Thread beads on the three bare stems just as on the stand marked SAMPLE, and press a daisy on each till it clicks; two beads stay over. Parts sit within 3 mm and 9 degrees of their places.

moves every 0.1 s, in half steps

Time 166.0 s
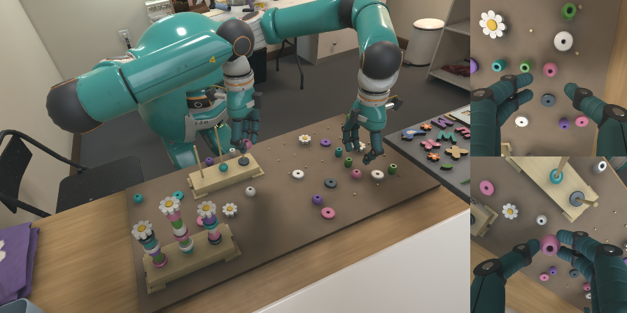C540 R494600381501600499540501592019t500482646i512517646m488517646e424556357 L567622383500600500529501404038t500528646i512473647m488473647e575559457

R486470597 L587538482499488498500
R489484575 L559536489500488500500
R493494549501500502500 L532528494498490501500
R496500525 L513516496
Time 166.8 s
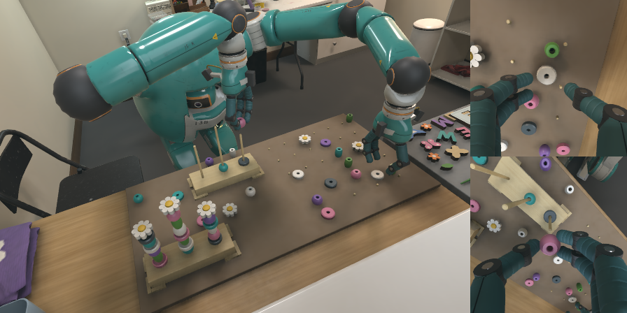C540 R492597396500600499540501592019t500482646i512517646m488517646e429551359 L578629381500600500536500407038t500528646i512473647m488473647e576564455

R493528504 L501552504t500495500i500505500m500505500
R494530502 L499554503e502518499
R498526501 L498536501t500495500i500506500m500505500
R498524501 L500518500t500495500i500506500m500505500
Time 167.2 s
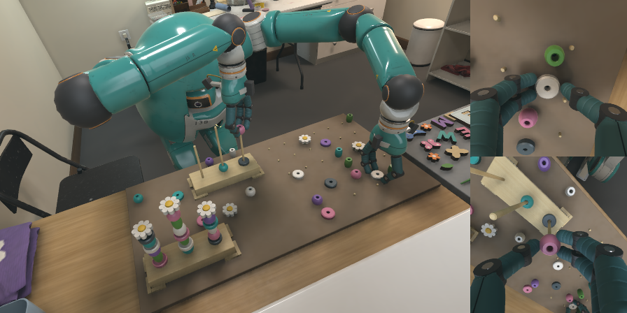C540 R491604397500600500540500592019t500482646i512517646m488517646e428554358 L578638381500600500537500407029t500523646i512478647m488478647e576568455

R498528501 Lt500495500i500505500m500505500
R500542500 Lt500498500i500502500m500502500
R502556499 Lt500497499i500503499m500503499
R500562500e503526495 Lt500495498i500504498m500504498
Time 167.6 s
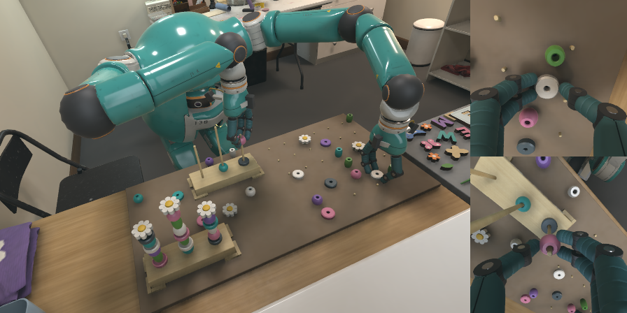C540 R491614397500600500540500592019t500481646i512517646m488517646e429559357 L578638381500600500537500407027t500522646i512478647m488478647e576568455

R500562500 L500508500t500494498i500506498m500506498
R500558500 Lm500505499
R500550500t500504498i500497499
R500532500t500501500i500499500m500499500
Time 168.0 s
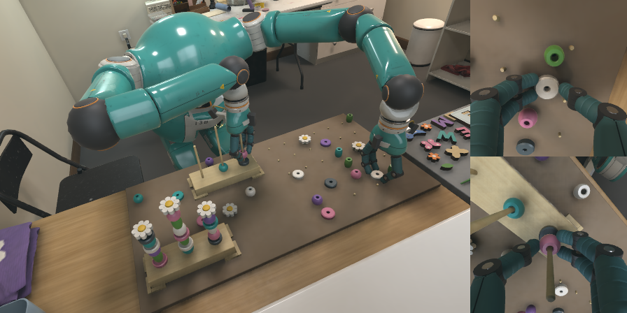C540 R491625397500600500540500592019t500481646i512518646m488517646e429565356 L578639381500600500537500407025t500521645i512480646m488479646e576568455

R500518500t500499500i500501500m500501500
Rt500498500i500502500m500502500
Rt500497500i500504500m500504500
Rt500497500
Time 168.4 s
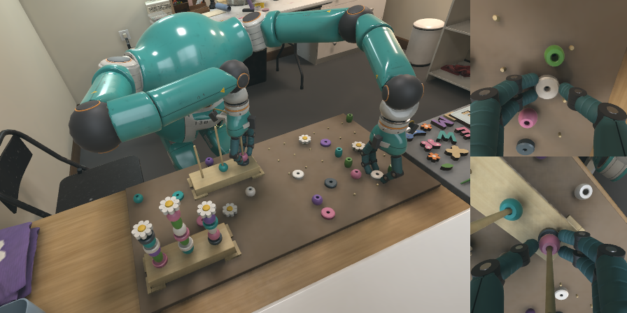C540 R491627397500600500540500592024t500478646i512520647m488520646e429567356 L578639381500600500537500407025t500521645i512480646m488479646e576568455

Ri500502500
R500498500
R500482500500498500500 L501500502
R501462497500494500500 L501492502500502500500
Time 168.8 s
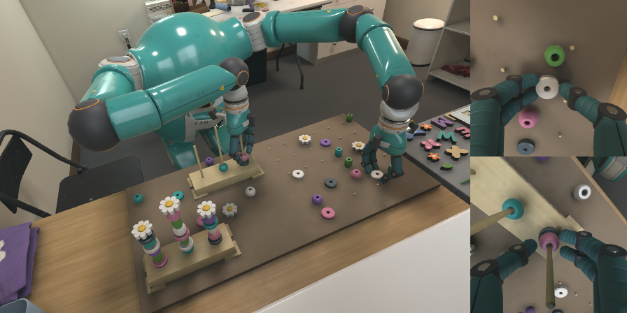C540 R491624397500600500539500592027t500477646i512521647m488521647e429566356 L578638382500600500536500407025t500521645i512480646m488479646e576568455

R501430497500492500500 L500478500500506500500
R497406499500490500500e493444511 L496464499500510500500t500496499i500503500m500503499
R490396495500488500500 L480446502500516500500
R479398488500488500500t500497500i500504500m500504500 L458434506500520500500
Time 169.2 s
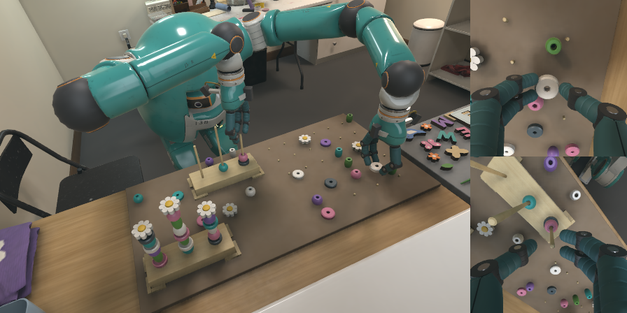C540 R489604396500600500532500595028t500477646i512522647m488521647e427556357 L575629382500600500527500404025t500521646i512480647m488479646e576564456

R464410480500488500500t500495500i500506500m500506500 L435432509500522500500
R451424474501488502500i500505500m500505500 L421434509502522499500
R434444465501490502500 L413438510502522499500
R420464457500490500500e408490501 L406442510500522500500e485464494
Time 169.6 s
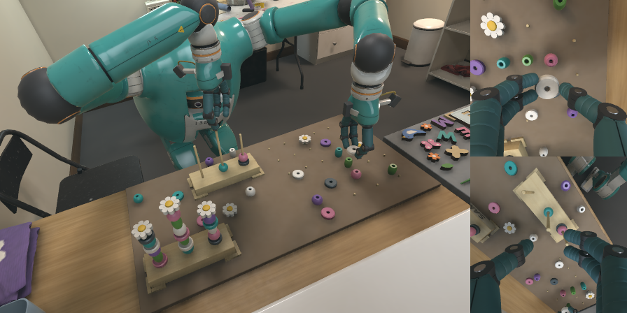C540 R477589390500600500524500597037t500472646i512527647m488527647e415550358 L558615384500600500511500401025t500521646i512480647m488479646e575557457

R408484452500488500500 L404446511501522502500e480460490
R402500452500488500500 L404448511501520502500e479468486
R402518452501488502500 L405454512502520499500e475472481
R404528452501488502500 L403454511502522499500e470468478
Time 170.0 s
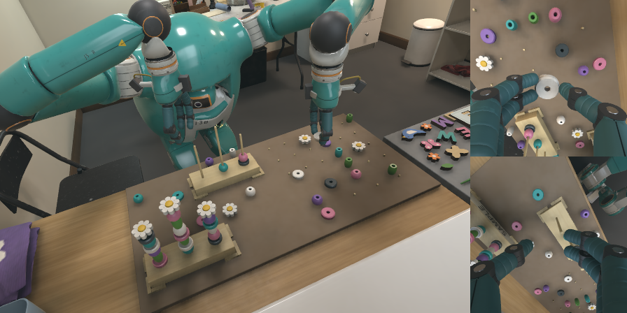C540 R456590379500600500515500599038t500472646i512527647m488527647e390552360 L537604386501600500495500400025t500521646i512480647m488479646e570549454

R406538451500490500500 L401456512501522502500
R409544454500490500500 L401458512501522502500
R414550457500488500500 L401460512500522500500
R422550461500488500500 L401460512500520500500
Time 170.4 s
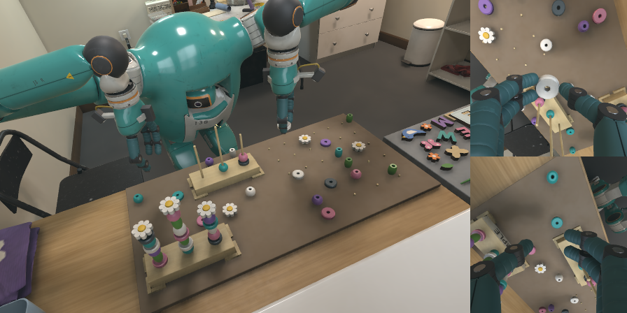C540 R436600369501600500506500600038t500472646i512527647m488527647e366556371 L515595388501600499479500402025t500521646i512480647m488479646e562543448

R442542471500492500500 L399462512501520502500
R465532482500494500500 L399466512501522502500
R484518490498496501500 L398468511500522500500
L398472511500522500500
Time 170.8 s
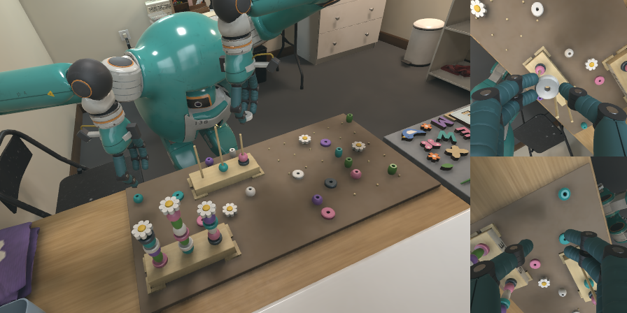C540 R429606366500600499502501600038t500472646i512527647m488527647e356555378 L493587391500600499463500407025t500521646i512480647m488479646e550538441

L399478512502522499500
L407486512501522502500e435482475
L431500508501518502500
L461512504500512500500
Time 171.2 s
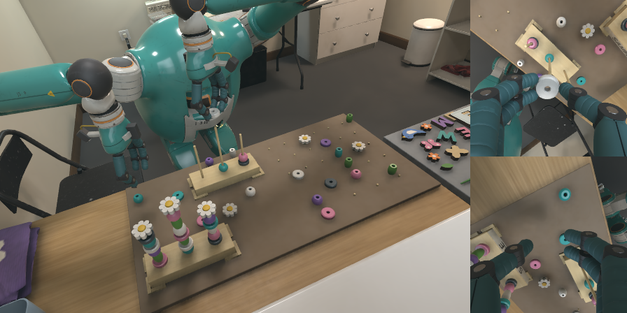C540 R429606366500600499502501600038t500472646i512527647m488527647e357556378 L475586393500600500450501413025t500521646i512480647m488479646e537535436

L484510501500508500500
hold
hold
hold
L507514496
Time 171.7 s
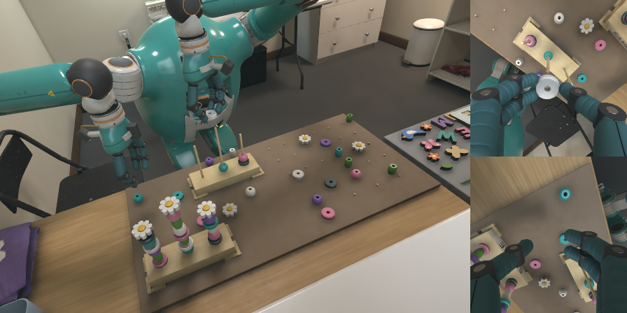C540 R429606366500600499502501600038t500472646i512527647m488527647e357556378 L474587393500600500448500415025t500521646i512480647m488479646e536535435

L512528492
L510530492
L504526499
L500524500
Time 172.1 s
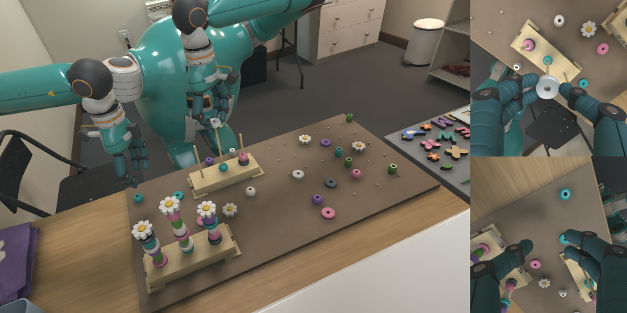C540 R429606366500600499502501600038t500472646i512527647m488527647e357556378 L476592392500600500448501415025t500521646i512480647m488479646e538538434

L500528500
L500542500
L500558500
L500564500
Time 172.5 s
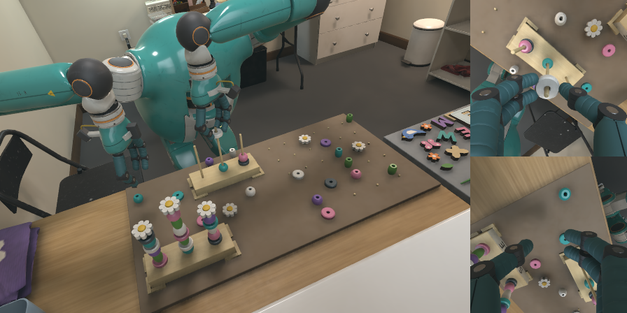C540 R429606366500600499502501600038t500472646i512527647m488527647e357556378 L476602392500600500448501415025t500521646i512480647m488479646e539542432

L500564500
L501558502
L501550502t500497499i500503499m500502500
L500534500t500499500i500501500m500501500
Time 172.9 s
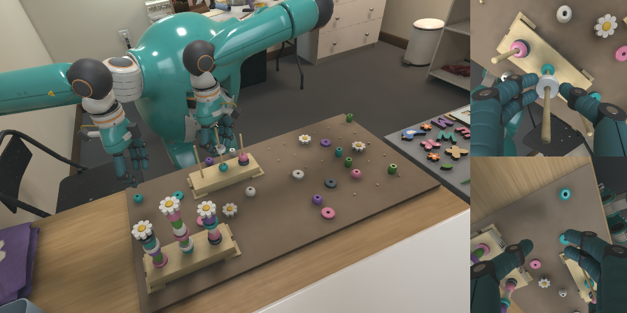C540 R429606366500600499502501600038t500472646i512527647m488527647e357556378 L476614392501600500448500415025t500521646i512480647m488479646e540549430

L500518500t500501500i500499500m500499500
Lt500502500i500498500m500498500
Lt500503500i500496500m500496500
Lt500503500
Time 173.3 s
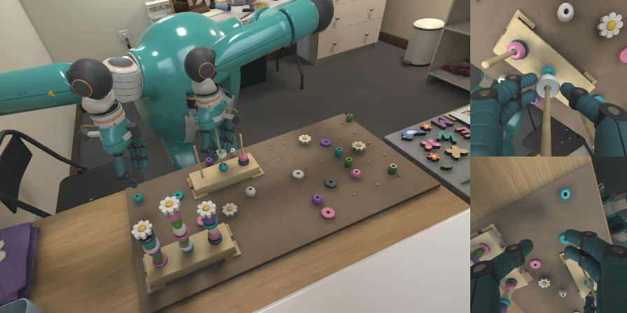C540 R429606366500600499502501600038t500472646i512527647m488527647e357556378 L476616392501600500448500415029t500524646i512478647m488477647e540550429

Lm500499500
hold
L500498500
L500486500
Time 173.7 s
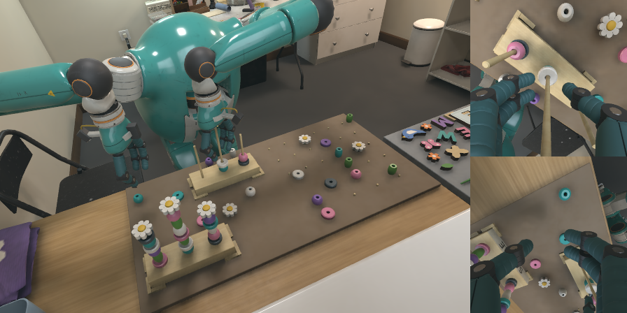C540 R429606366500600499502501600038t500472646i512527647m488527647e357556378 L476616392500600500448501415033t500526646i512475647m488476647e540550429

L500468500500502500500
L500450500500504500500
L497442503500506500500e496468512
L482462521500506500500e492472509
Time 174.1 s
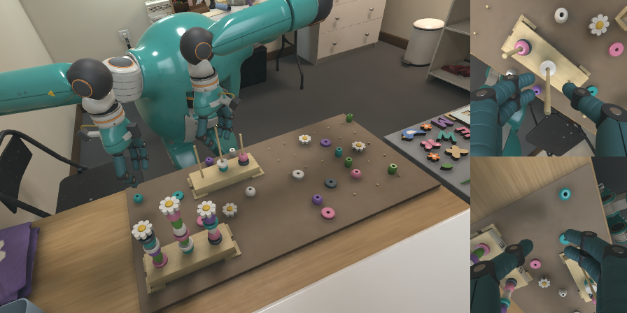C540 R429606366500600499502501600038t500472646i512527647m488527647e357556378 L475605393500600500445500416033t500526646i512475647m488476647e540545431

L470492542500506500500t500499500i500501500e491484503
L469520559500506500500t500495499i500504499m500503499e498496501
L480536566500506500500t500497500i500503500m500503500e507502502
L506548563501506502500t500496499i500503499m500503499
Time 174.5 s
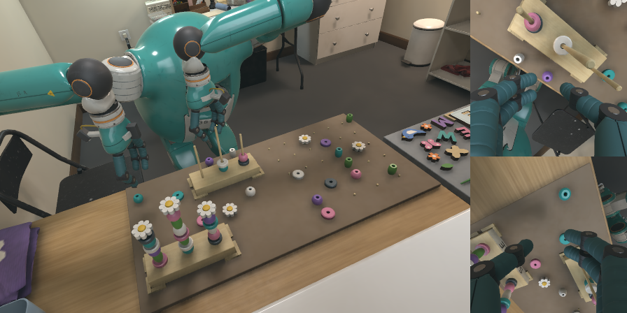C540 R429606366500600499502501600038t500472646i512527647m488527647e357555378 L470610405500600499441500419028t500523646i512478647m488478646e539543431

L532558557503506501500t500499500i500501500m500501500
L549564547t500501500
L552564536500504500500t500501500
L539552521500506500500
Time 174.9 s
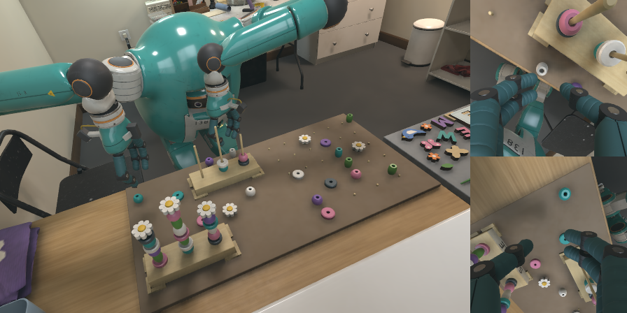C540 R429606366500600499502501600038t500472646i512527647m488527647e357556378 L480624415500600500439500421027t500523645i512479647m488478646e549549434

L520536508
L507520502
hold
hold
hold
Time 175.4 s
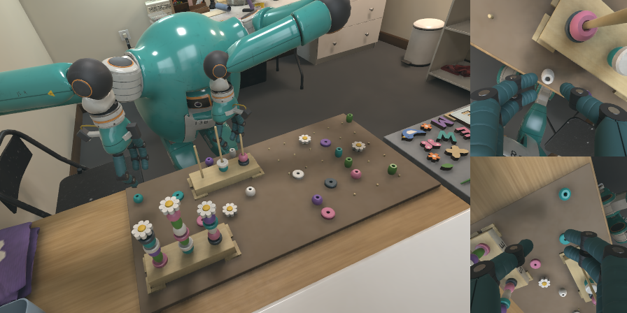C540 R429606366500600499502501600038t500472646i512527647m488527647e357556378 L482628415500600500438500422027t500523645i512479647m488478646e552552435

L499524498500502500500
L499548496t500496500i500504500m500503500
L499548498t500490500i500505500m500510500e496526489
L500534500t500495500i500505500e496514493
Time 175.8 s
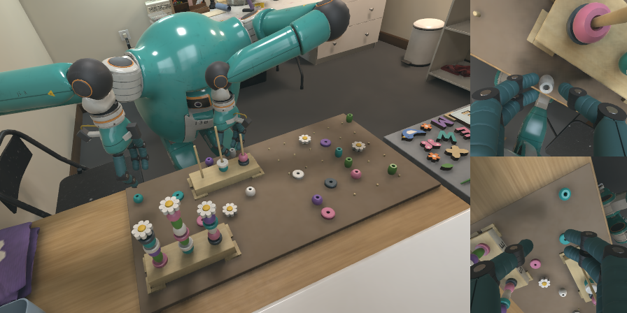C540 R429606366500600499502501600038t500472646i512527647m488527647e357556378 L481635415500600500437500422021t500519645i512481647m488481646e551556433

L500518500t500495500i500505500m500504500
Lt500497500i500505500m500503500
Lt500498499i500501499m500501499
Lt500496498i500502499m500503499
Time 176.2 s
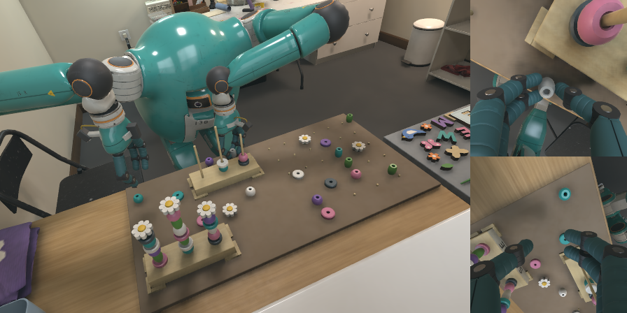C540 R429606366500600499502501600038t500472646i512527647m488527647e357556378 L481637415500600500437500422013t500515646i512484647m488486647e551557432

R503500501 L500498500t500497498m500502499
R511500507 L499486503i500503499
R522506516 L498468507t500497499m500503499
R539532529 L499446522
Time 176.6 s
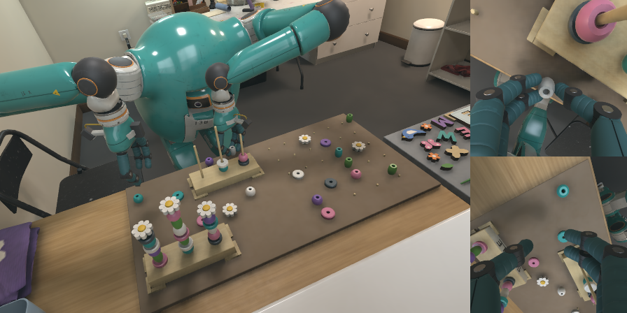C540 R432606367500600499502501600038t500472646i512527647m488527647e358556376 L481634415500600500437500422013t500515645i512484647m488486646e551555433

R552560537 L497426530
R551578538 L501412516
R542582532e546524462 L508406493t500496499i500504499e508448529
R526568521 L515408463t500495499m500503499
